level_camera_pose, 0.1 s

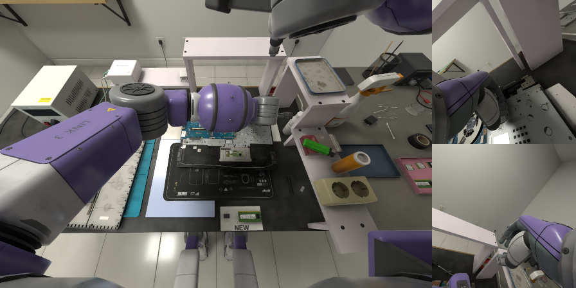R 123 163 316, 16 91 38, 34 -42 84, 24, tips 15 28 124, 24 67 125, 6 66 125, -10 40 66. L 130 485 365, 0 100 6, 11 6 -99, 0, tips 17 -38 106, 19 -53 108, 6 -44 74, -10 -40 66. Base. Head 0 63. Camera 500, 0 89 46, 100 0 0
R531541329516591538534458584024t500500500i500500500m500500500r500500500 L532621341500600506511506401000t500500500i500500500m500500500r500500500 B500500500 E500500

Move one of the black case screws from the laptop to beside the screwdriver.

L532622341499600505511505401000t501500499i500501500 E500499
